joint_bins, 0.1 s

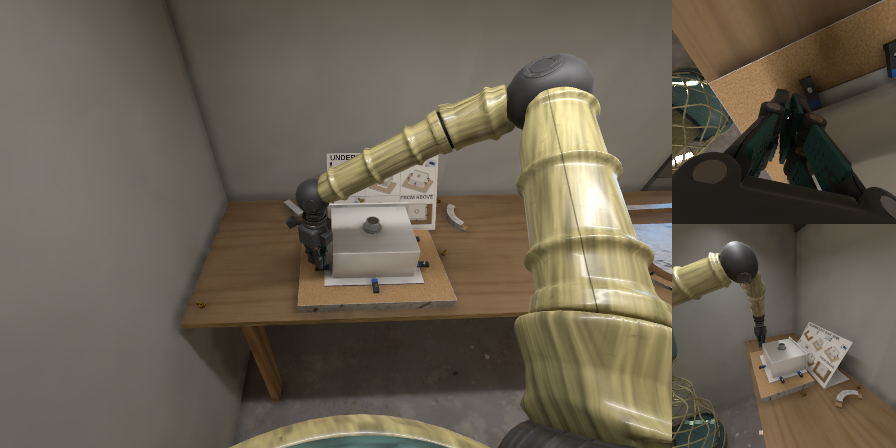R joints 115 36 45 111 -79 -56 -150, 689 -159 967, 0 0 -100, 55 -84 0, 3. Torso joints 752. Base. Head -19 41. Camera 130 -28 1608, 71 -24 -66, -32 -95 0

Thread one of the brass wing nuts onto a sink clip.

128 128 128 128 128 127 127 0 128 128 128 128 128 128
